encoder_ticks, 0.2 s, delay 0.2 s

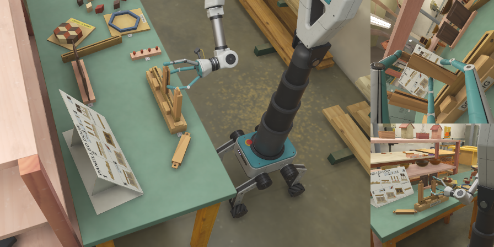R joints 48 45 -119 100 -53 -83 -47, 554 -173 159, 99 0 -11, -11 0 -99, 95, tips 0 -95 198, 32 13 202, -30 12 203. Torso joints 523. Base. Camera 966 879 1374, -26 -53 -80, -93 37 6
2593,2562,696,3182,1447,1101,1508,95,0,-95,198,32,13,202,-30,12,203,523,0,0,2048

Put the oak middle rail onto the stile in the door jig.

2591,2560,694,3178,1449,1104,1511,96,0,-75,204,41,19,202,-42,18,202,523,0,0,2048
